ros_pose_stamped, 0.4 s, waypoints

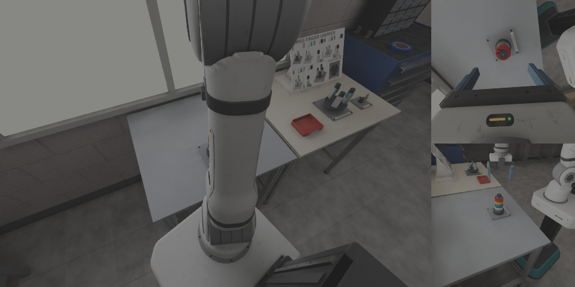R 373 -218 267, 0 0 -100, -86 50 0, 110. Camera -19 103 755, 46 -38 -80, -64 -77 0
pose: {position: {x: 0.3734, y: -0.2175, z: 0.2674}, orientation: {x: -0.498, y: 0.867, z: 0.002, w: 0.001}}
gripper: {position: 0.1099}

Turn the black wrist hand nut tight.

finished: true
